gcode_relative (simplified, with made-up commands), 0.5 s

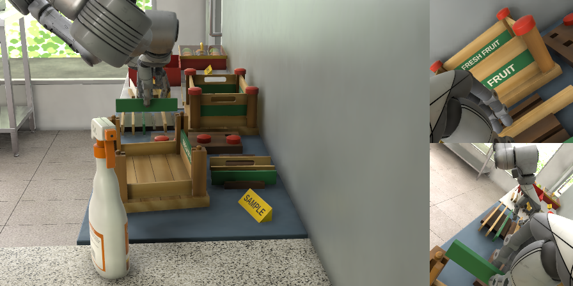R 445 -32 970, -2 10 -99, 7 99 10, 2, tips 17 42 134, 25 60 135, 7 60 134, -11 46 60. L 522 302 876, 7 -1 -100, -99 13 -7, 12, tips 16 -36 134, 26 -65 135, 7 -65 135, -11 -43 71. Base. Camera 229 -1400 1336, 26 91 -33, 96 -27 1

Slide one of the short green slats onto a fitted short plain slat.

T1 G91 G1 X2.3 Y0.6 Z-10.8 A0.2 B3.1 C1.1 S0.0
T1 M100 (thumb) -1.0 0.0 0.7
